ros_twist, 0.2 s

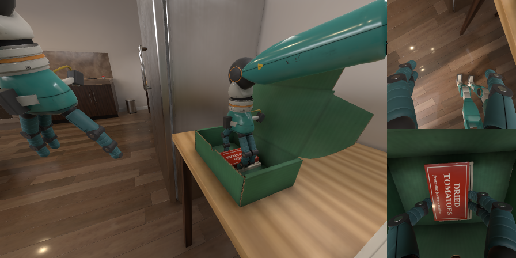R 570 -64 30, 1 -3 -100, -87 -49 1, 65, tips 0 -45 145, 12 37 146, -12 37 146. L 401 267 129, 23 0 -97, 1 -100 0, 126, tips 0 75 145, 12 -74 146, -12 -74 146. Base. Head 8 23. Camera 199 13 271, 91 13 -39, 14 -99 0

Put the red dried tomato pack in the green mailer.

right_twist: {linear: {x: 0.000, y: 0.000, z: 0.000}, angular: {x: 0.00, y: 0.00, z: 0.00}}
right_gripper: {position: 0.067}
right_thumb: {thumb_x: 0.000, thumb_y: -0.033, thumb_z: 0.000}
right_index: {index_x: 0.000, index_y: 0.031, index_z: -0.001}
right_middle: {middle_x: 0.000, middle_y: 0.026, middle_z: -0.001}
left_twist: {linear: {x: 0.000, y: 0.000, z: 0.000}, angular: {x: 0.00, y: 0.00, z: 0.00}}
left_gripper: {position: 0.126}
left_thumb: {thumb_x: 0.000, thumb_y: 0.000, thumb_z: 0.000}
left_index: {index_x: 0.000, index_y: 0.000, index_z: 0.000}
left_middle: {middle_x: 0.000, middle_y: 0.000, middle_z: 0.000}
cmd_vel: {linear: {x: 0.000, y: 0.000}, angular: {z: 0.00}}
head: {pan: 0.00, tilt: 0.00}
